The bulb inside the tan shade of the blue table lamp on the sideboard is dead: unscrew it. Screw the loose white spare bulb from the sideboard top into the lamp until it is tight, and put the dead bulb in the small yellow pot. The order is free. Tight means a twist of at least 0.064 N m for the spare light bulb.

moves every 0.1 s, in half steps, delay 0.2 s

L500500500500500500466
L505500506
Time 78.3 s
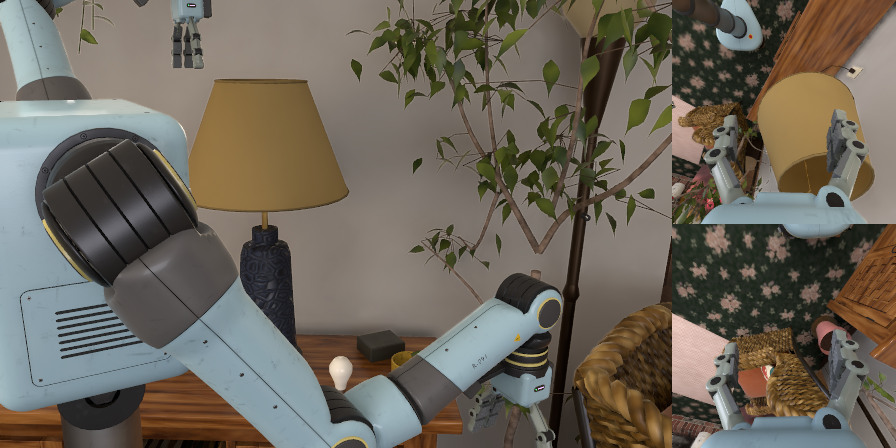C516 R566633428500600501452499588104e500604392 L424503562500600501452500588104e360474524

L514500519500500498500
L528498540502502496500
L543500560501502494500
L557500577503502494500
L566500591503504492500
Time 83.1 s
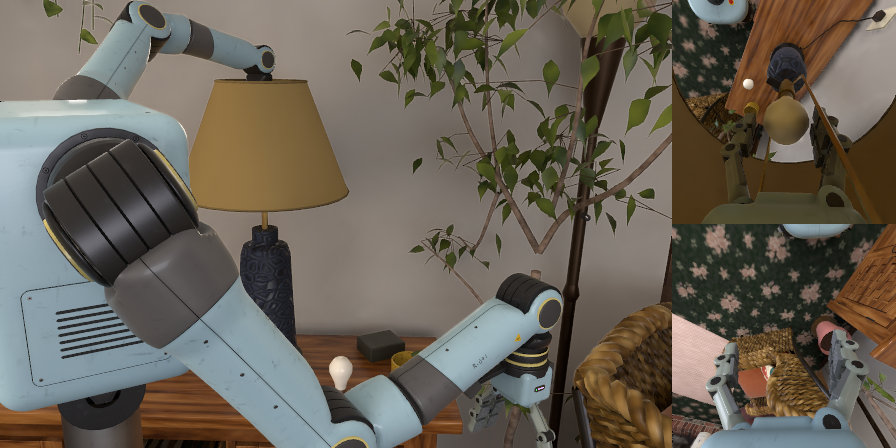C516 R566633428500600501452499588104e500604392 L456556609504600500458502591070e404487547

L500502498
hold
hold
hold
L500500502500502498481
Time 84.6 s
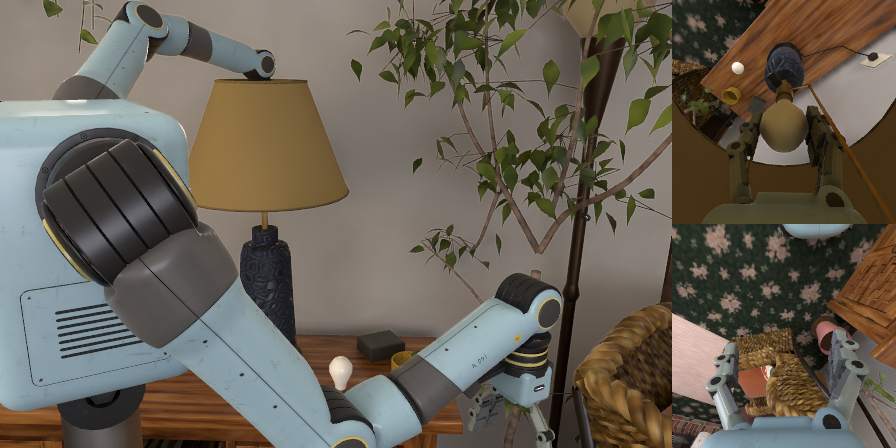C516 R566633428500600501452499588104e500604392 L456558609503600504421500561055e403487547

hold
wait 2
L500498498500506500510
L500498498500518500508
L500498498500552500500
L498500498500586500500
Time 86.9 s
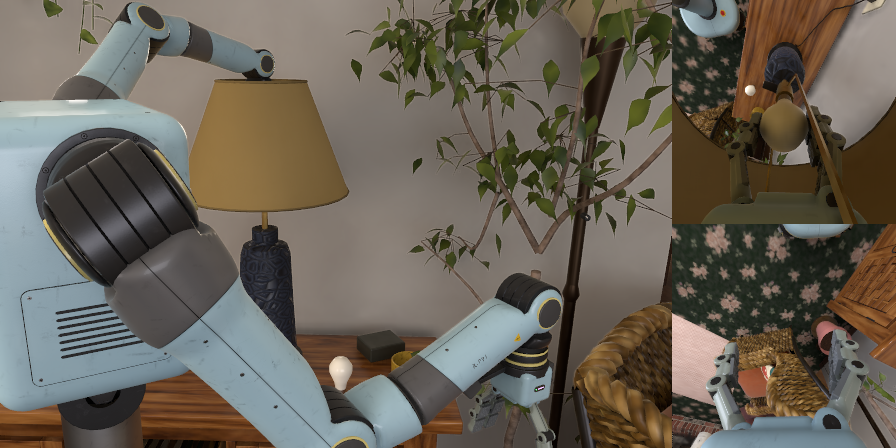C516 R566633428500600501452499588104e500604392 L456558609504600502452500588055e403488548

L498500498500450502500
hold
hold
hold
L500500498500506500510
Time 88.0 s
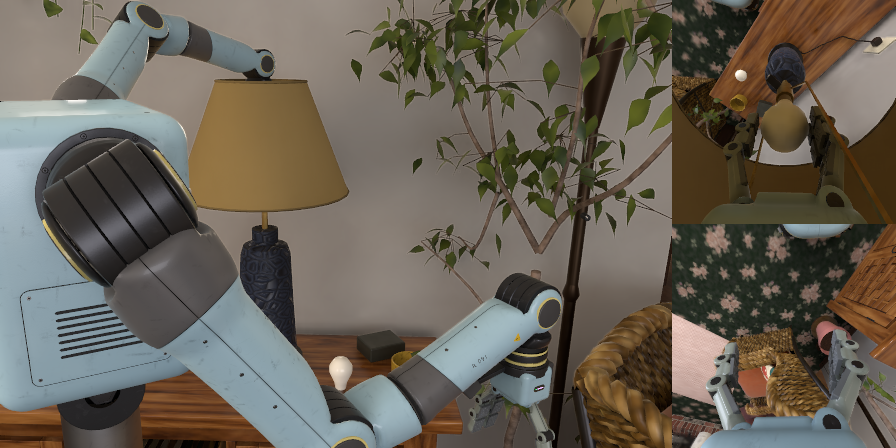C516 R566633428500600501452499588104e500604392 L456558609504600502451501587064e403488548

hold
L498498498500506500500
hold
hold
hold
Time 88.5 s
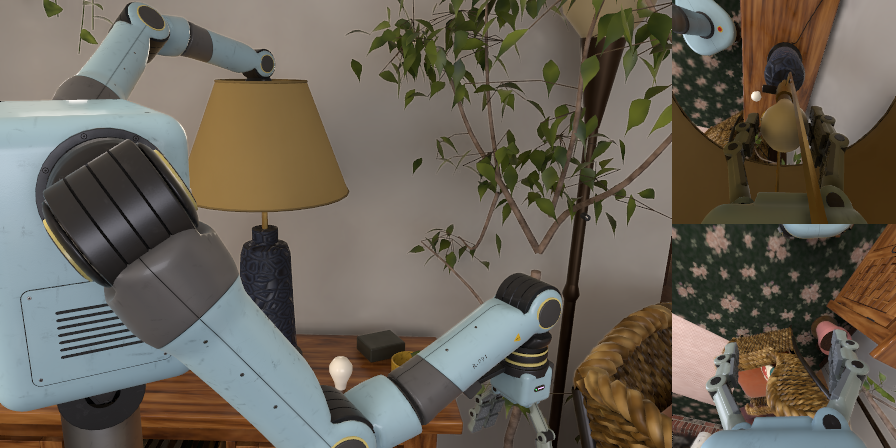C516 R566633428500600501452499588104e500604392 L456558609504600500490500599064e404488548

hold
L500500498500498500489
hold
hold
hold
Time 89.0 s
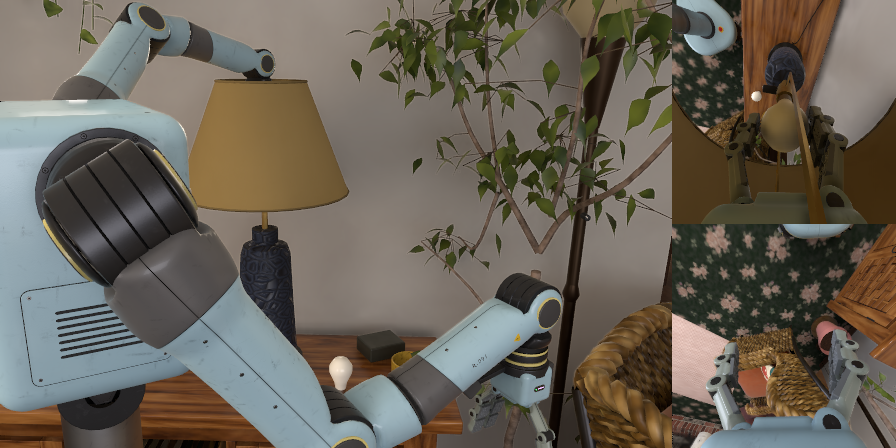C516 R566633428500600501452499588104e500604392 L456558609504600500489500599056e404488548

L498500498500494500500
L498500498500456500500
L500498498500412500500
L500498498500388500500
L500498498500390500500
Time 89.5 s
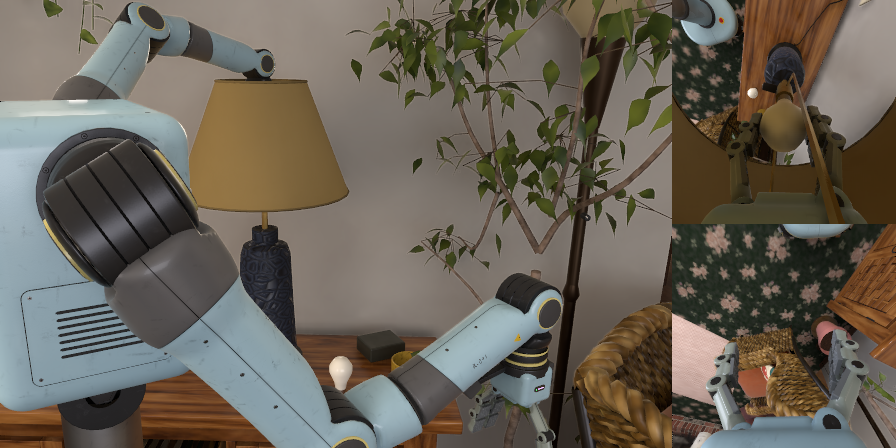C516 R566633428500600501452499588104e500604392 L456558609504600502461500592055e403488548

L498500498500428502500
L498500498500468502500
L498500498500494500500
hold
hold
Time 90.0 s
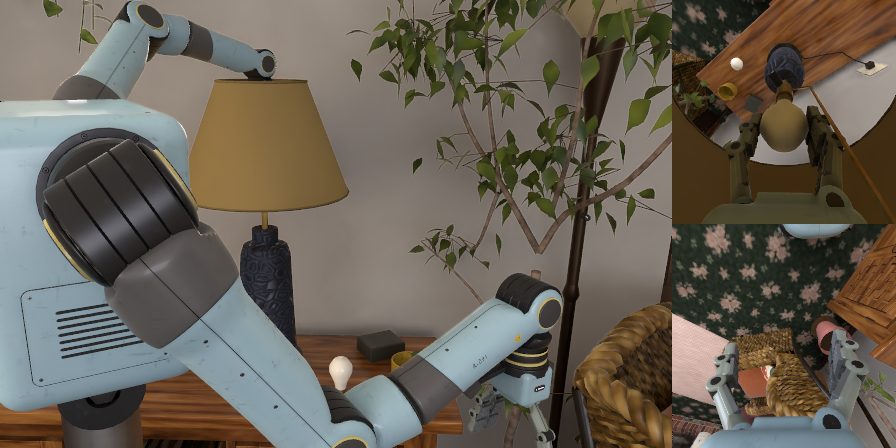C516 R566633428500600501452499588104e500604392 L456558609503600503420500559055e403487547

L500500498500506500508
L500500498500518500500
L500500498500552500500
L498500498500586500500
L498500498500606500500
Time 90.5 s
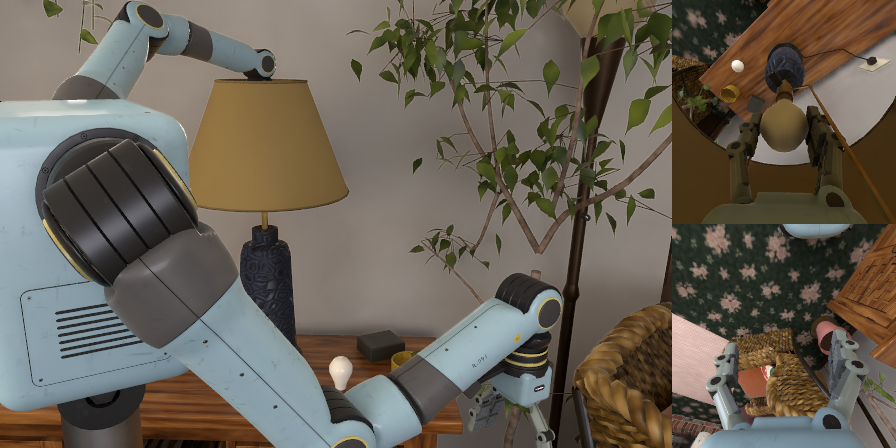C516 R566633428500600501452499588104e500604392 L456558609503600503430500571055e403487547

L498500498500604500500
L500498498500568498500
L500498498500528498500
hold
hold
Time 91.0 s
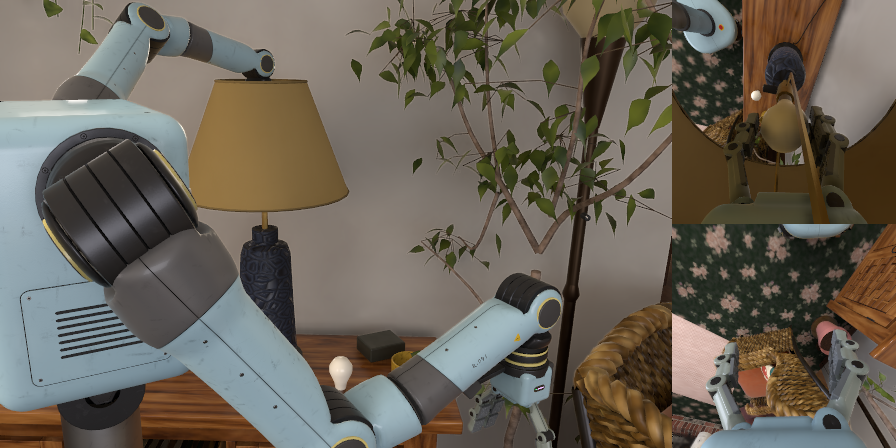C516 R566633428500600501452499588104e500604392 L456558609505600500489500599064e403488548

L500498500
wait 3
L498500500500500500489
hold
hold
L500498498
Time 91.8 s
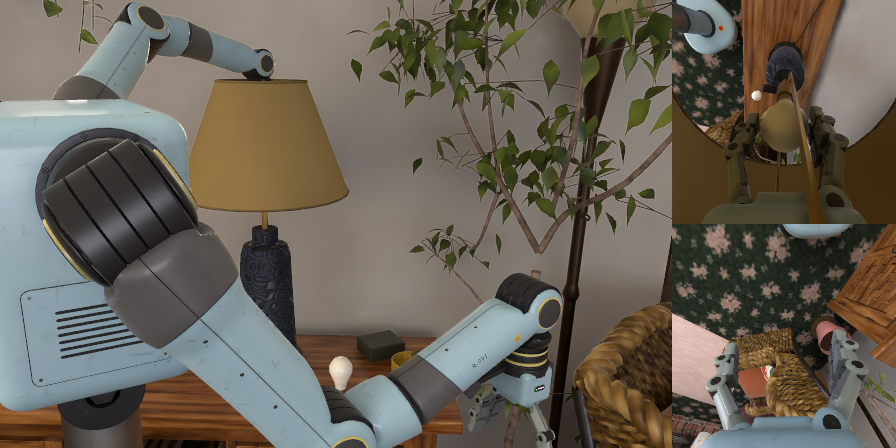C516 R566633428500600501452499588104e500604392 L456558609505600500489500599059e404488548

L500498498500476500500
L500498498500432502500
L500498498500398502500
L500498498500384502500
L500498498502408502500
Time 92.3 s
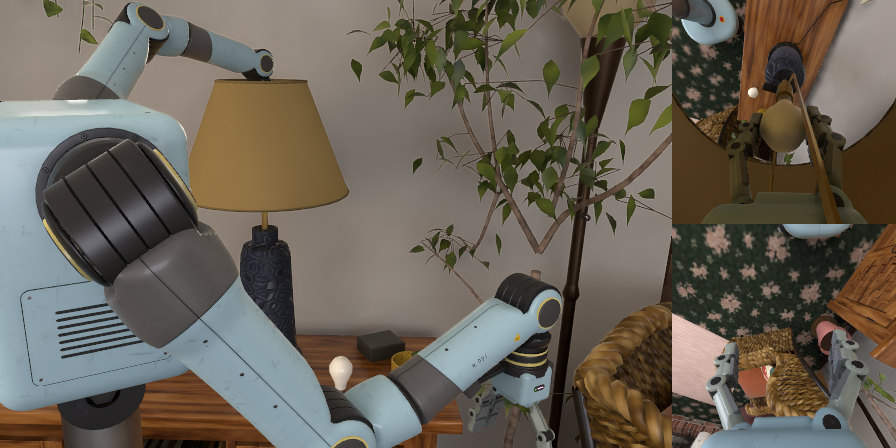C516 R566633428500600501452499588104e500604392 L456558609504600501460500592055e403488548

L500498498500450502500
hold
hold
hold
L498498498502506500510
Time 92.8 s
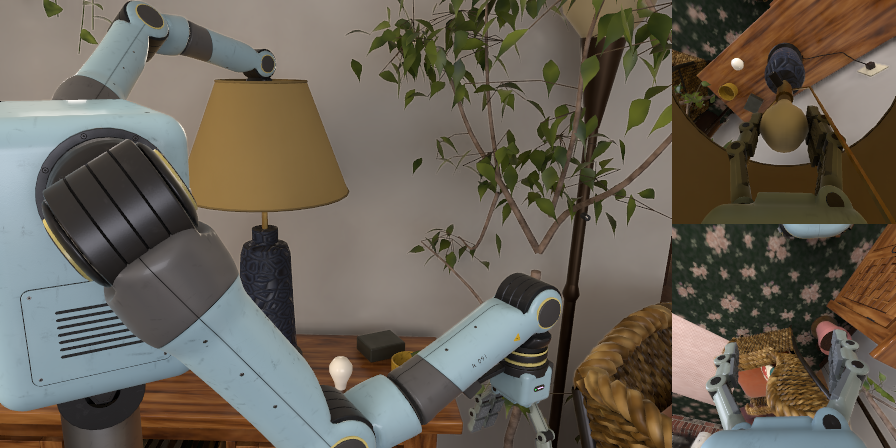C516 R566633428500600501452499588104e500604392 L456558609503600503420501560055e403487547

L498498498502518500508
L500498498500552500500
L500500500500586500500
L500500500500606500500
L498500500500602500500
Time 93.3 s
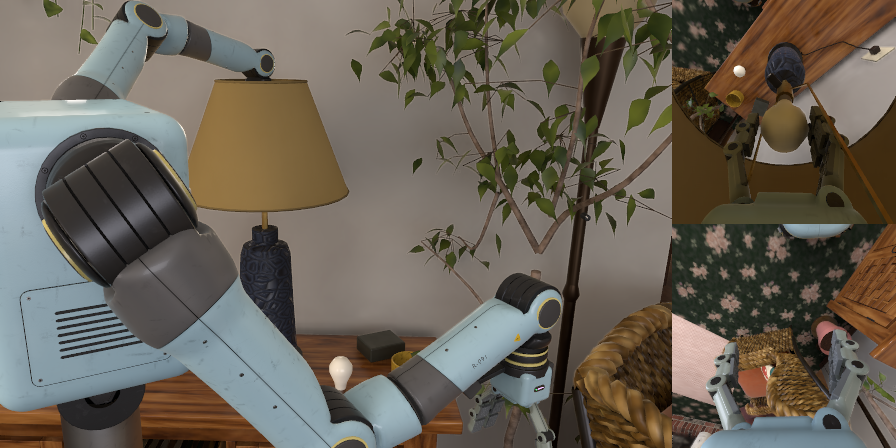C516 R566633428500600501452499588104e500604392 L456557609504600502443500582064e403487547

L498498498500568500500
L500498498
hold
L500500500500500500500
hold
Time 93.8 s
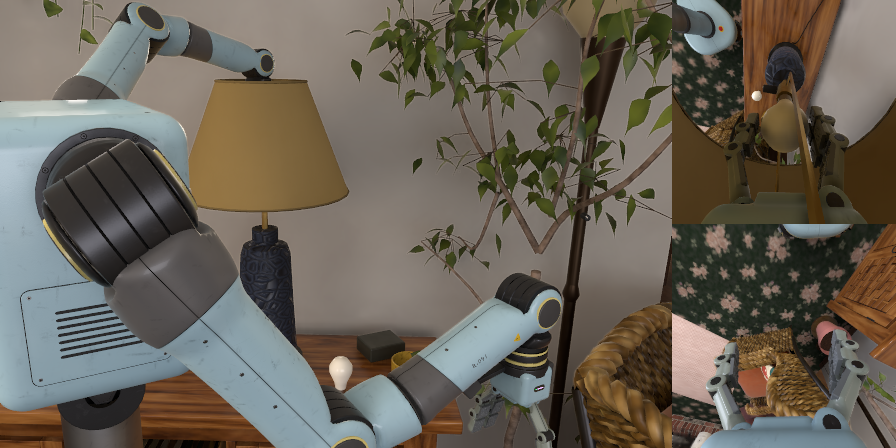C516 R566633428500600501452499588104e500604392 L456557609504600500489500599064e404488548

hold
L498498498500500500489
hold
hold
L500500500
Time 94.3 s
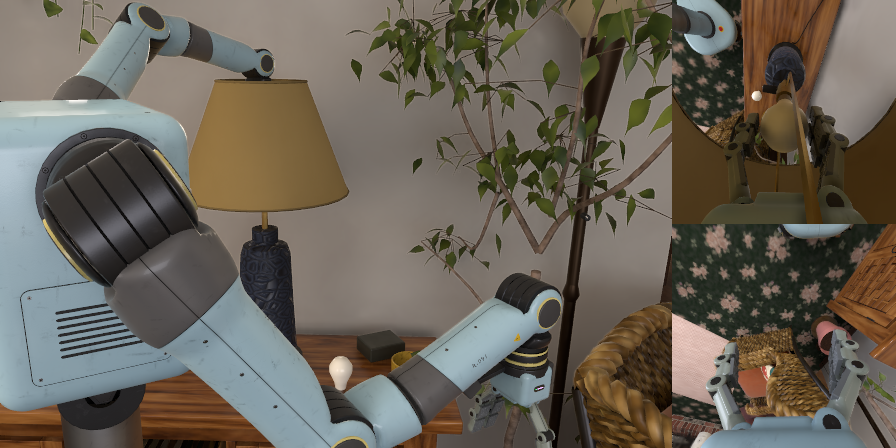C516 R566633428500600501452499588104e500604392 L456557609504600500489500599064e404488548

hold
hold
hold
hold
L500500498500476500500
L500500498500432500500
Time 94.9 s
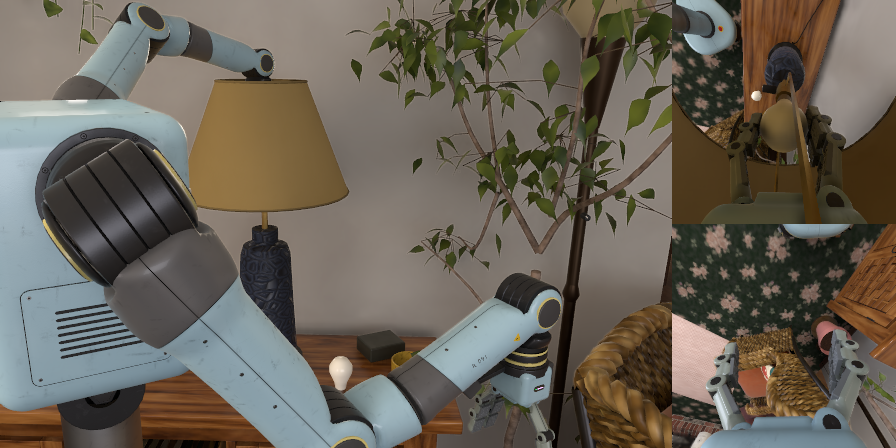C516 R566633428500600501452499588104e500604392 L456557609505600500489500599056e404488548

L500500498500398502500
L500500498500384502500
L500500498500406502500
L500500498500450500500
hold
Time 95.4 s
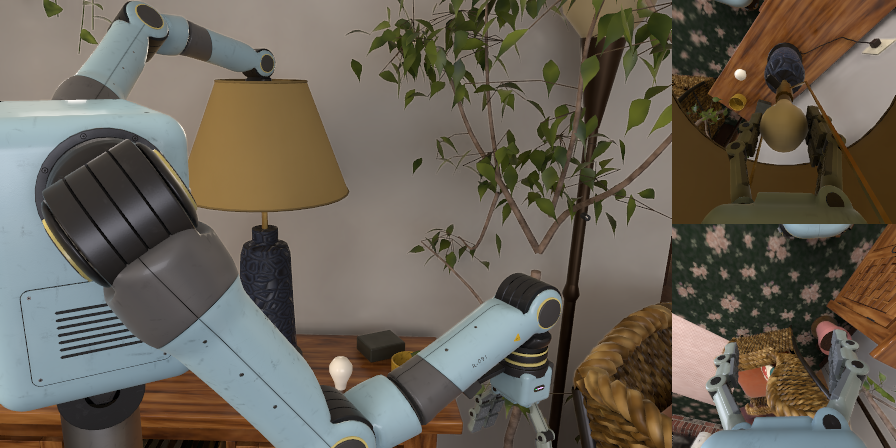C516 R566633428500600501452499588104e500604392 L456557609503600503424500565056e403487547

hold
hold
L500500498500506500510
L500500498500516500508
L500500500500550500500
L500498500500586500500
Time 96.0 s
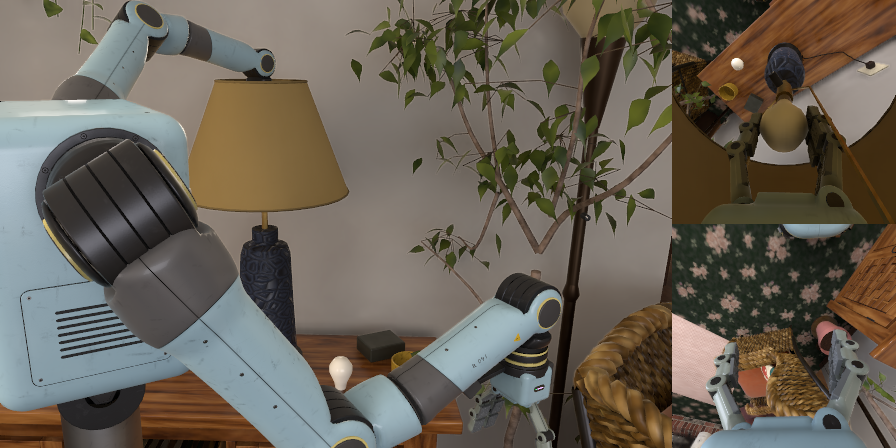C516 R566633428500600501452499588104e500604392 L456557609503600503422501562060e403487547

L498498500500608500500
L498498500502604500500
L500498500500568498500
L500498498500528500500
hold
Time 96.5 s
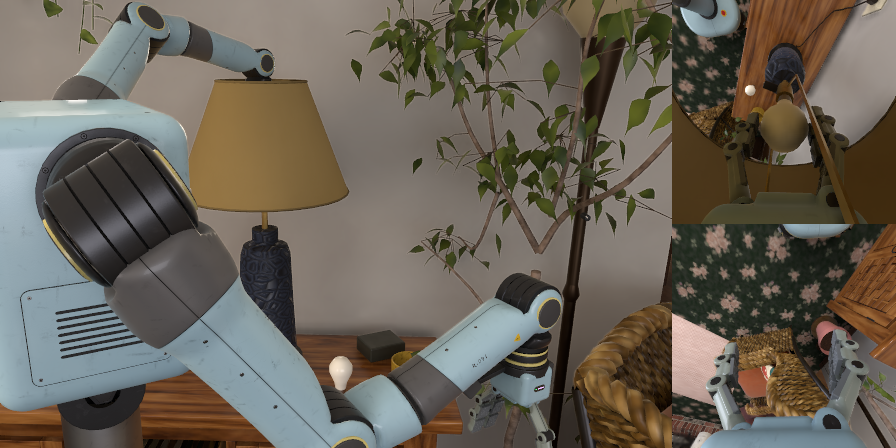C516 R566633428500600501452499588104e500604392 L456557609504600501484500599064e404488548

hold
hold
L498500500500500500488
hold
hold
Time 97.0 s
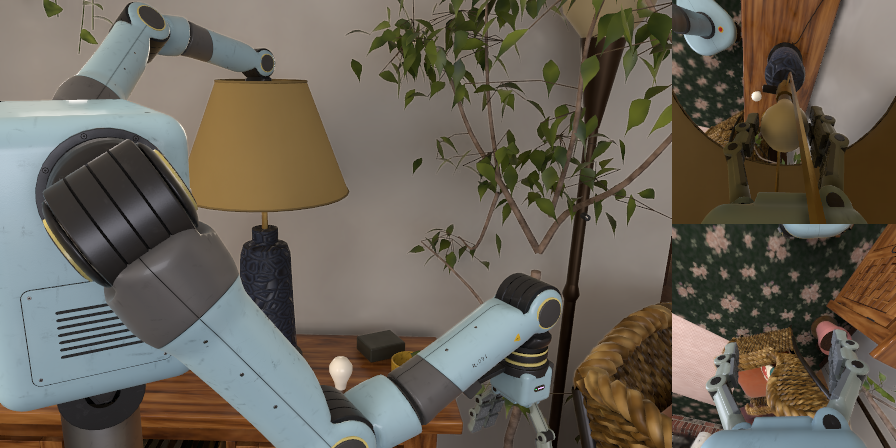C516 R566633428500600501452499588104e500604392 L456557609504600500489500599063e404488548

hold
L500500498500476500500
L500498498500432500500
L500498498500396500500
L500498498500384500500
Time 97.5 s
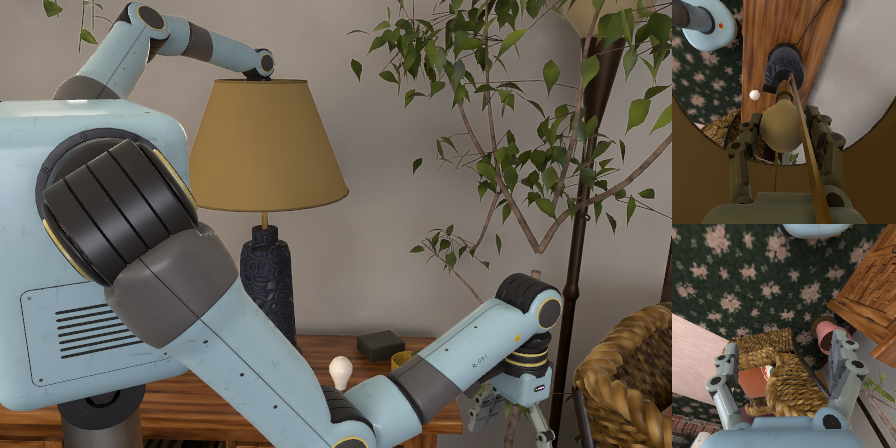C516 R566633428500600501452499588104e500604392 L456557609504600501470500595055e403488548

L500498498500406500500
L500500500500450500500
hold
hold
hold
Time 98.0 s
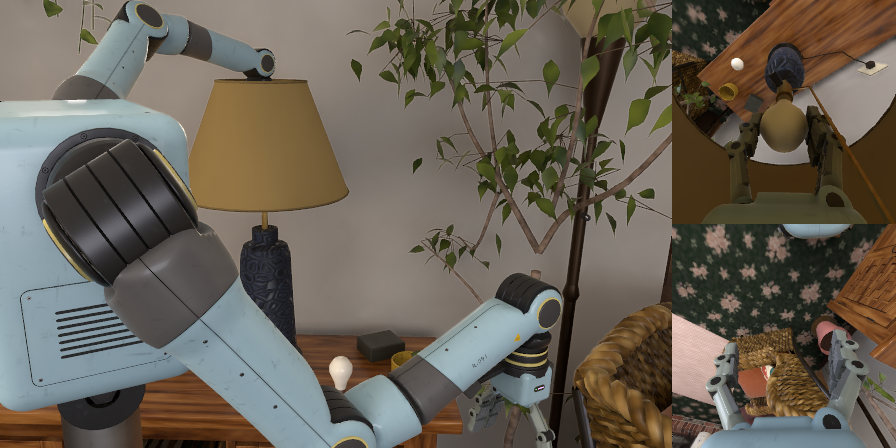C516 R566633428500600501452499588104e500604392 L456557609503600503420501560055e403487547

L500500498500506500510
L500500498500518500508
L500500500500552500500
L498498500500586500500
L498498498500606500500
L498498498500602500500
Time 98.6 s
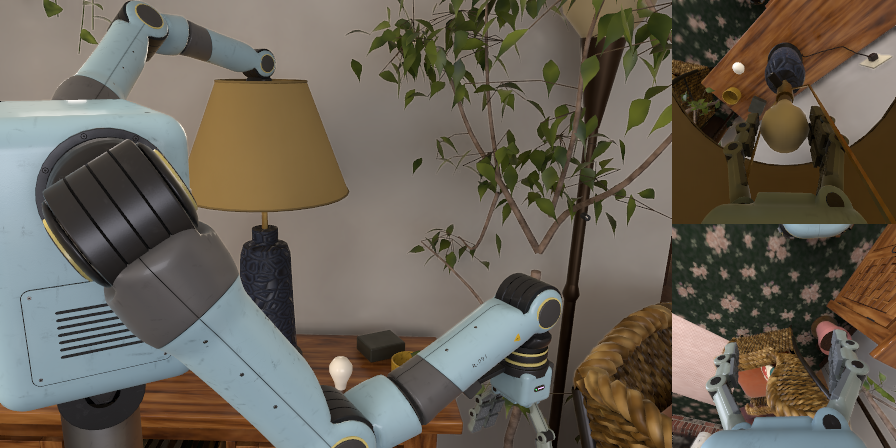C516 R566633428500600501452499588104e500604392 L456557609504600502436500577063e403487547

L500498500500568500500
hold
hold
L498500498500500500500
L498500498
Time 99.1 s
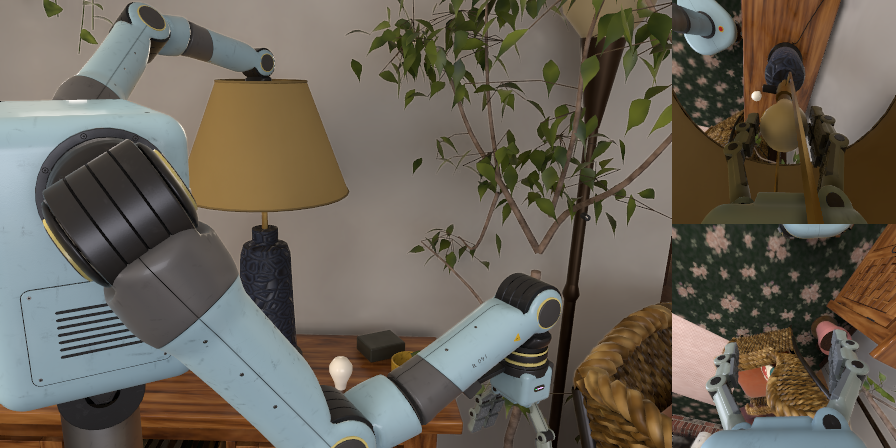C516 R566633428500600501452499588104e500604392 L456557609504600500489500599063e404488548

hold
L500500500500500500489
hold
L498498498
L498498498
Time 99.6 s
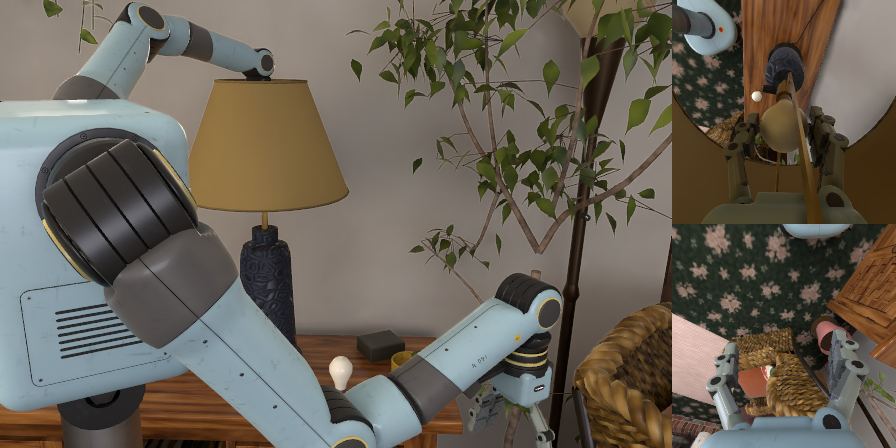C516 R566633428500600501452499588104e500604392 L456557609504600500489500599062e404488548

hold
hold
L498498498500476500500
L498498498500432500500
L498498498500396500500
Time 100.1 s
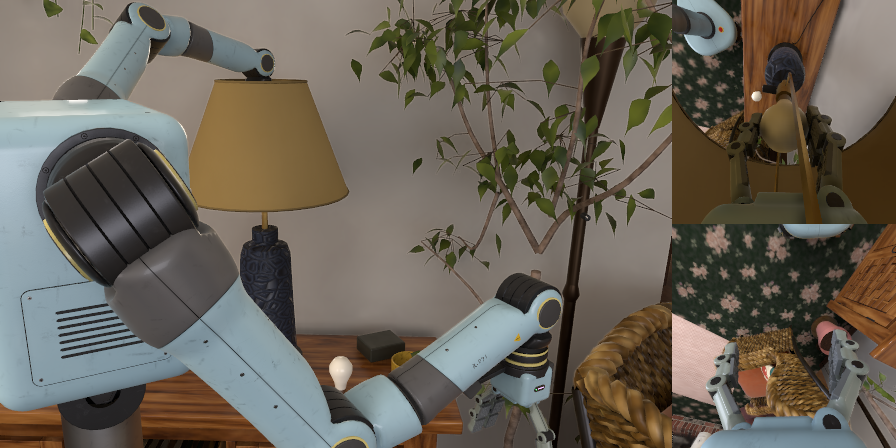C516 R566633428500600501452499588104e500604392 L456557609504600500484500599055e404488548

L498498498500384500500
L498498498500406502500
L498498498500450502500
hold
hold
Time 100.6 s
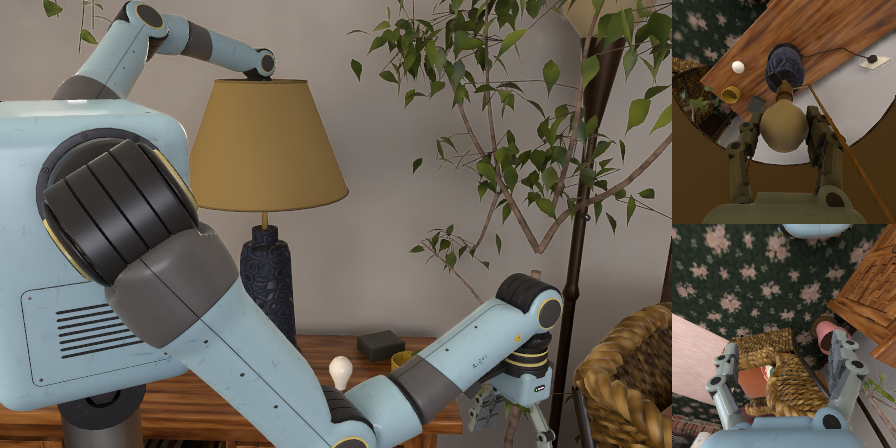C516 R566633428500600501452499588104e500604392 L456557609503600503420501560055e403487547

hold
L498498498502506500510
L498498498502518500508
L498498498500552500500
L498500498500586500500
L500500500500606500500
